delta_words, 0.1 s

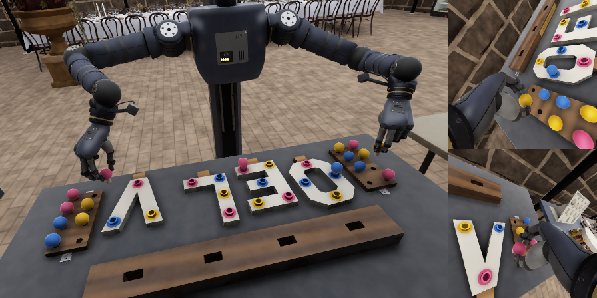R -366 430 533, 0 100 0, -42 0 -91, 25, tips 15 27 124, 24 67 125, 6 67 125, -9 41 57, -21 41 52. L 444 435 608, 0 100 -1, 43 0 90, 26, tips 15 -26 124, 24 -66 125, 6 -66 125, -10 -40 58, -21 -40 53. Base. Camera 553, -3 57 82, 100 6 0

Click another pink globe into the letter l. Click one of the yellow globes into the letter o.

R right 51 up 1 near 11 ccw 6 close 15t501507499i499497499m500497499r499501499l500500500 L left 25 up 5 near 19 ccw 3 close 14t500497499i500502499m500501500r500498502l500500502 B500500500
